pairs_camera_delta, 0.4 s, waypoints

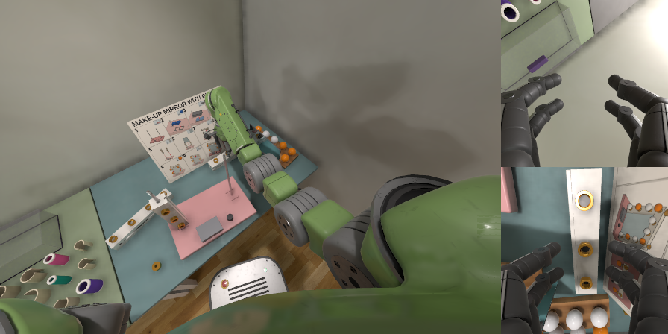R -113 -91 797, 0 57 82, -64 -63 44, 56, tips 18 -36 147, 18 36 146, -18 36 147, -18 -36 147. L -838 247 247, -69 21 69, -72 -12 -68, 56, tips 19 36 147, 18 -36 146, -18 -36 147, -18 35 147. Base. Camera 1465, 0 -57 -82

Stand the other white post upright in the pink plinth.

R: position x=+0 y=+25 z=+39 grip=+1 index index_x=+0 index_y=+0 index_z=+0 middle middle_x=+0 middle_y=+0 middle_z=+0 ring ring_x=+0 ring_y=+0 ring_z=+0 | L: position x=+0 y=+0 z=+0 rotation rx=+0.0 ry=+0.0 rz=+0.0 grip=+1 thumb thumb_x=+0 thumb_y=+0 thumb_z=+0 index index_x=+0 index_y=+0 index_z=+0 middle middle_x=+0 middle_y=+0 middle_z=+0 ring ring_x=+0 ring_y=+0 ring_z=+0 | base forward=+0 left=+0 turn_left=+0.0
